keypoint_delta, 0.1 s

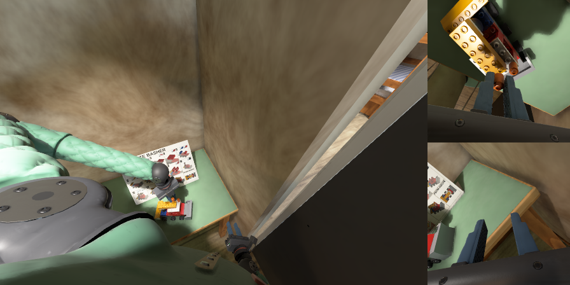R 98 839 219, -18 39 90, 89 45 -1, 35. L -219 747 322, 11 99 -12, 73 0 68, 14. Base. Head 25 45. Camera 914, 0 71 70, 100 0 0

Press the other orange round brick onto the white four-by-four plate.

R500500500500500500500500500 L519508472492499493515499510 B500500500 E499500
